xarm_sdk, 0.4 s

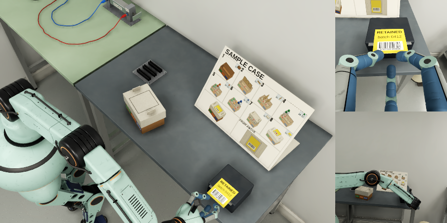R 328 -642 86, 91 8 -42, -13 -88 -45, 24, tips 0 -23 146, 16 9 146, -16 9 145. Base. Camera -41 -926 1217, 35 48 -80, 80 -60 -1
arm.set_servo_cartesian([328.2, -642.4, 85.7, -132.8, -52.2, -48.8])
arm.set_gripper_position(145)
arm.move_thumb(0.0, -23.4, 146.0)
arm.move_index(16.1, 9.4, 145.7)
arm.move_middle(-15.8, 9.3, 145.3)
base.move(0.0, 0.0, 0.0)

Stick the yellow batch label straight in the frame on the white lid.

arm.set_servo_cartesian([350.1, -639.5, 81.5, -132.3, -52.1, -47.2])
arm.set_gripper_position(158)
arm.move_thumb(0.0, -22.1, 145.8)
arm.move_index(18.4, 10.8, 146.7)
arm.move_middle(-19.0, 11.0, 146.6)
base.move(-0.1, 0.0, 0.0)
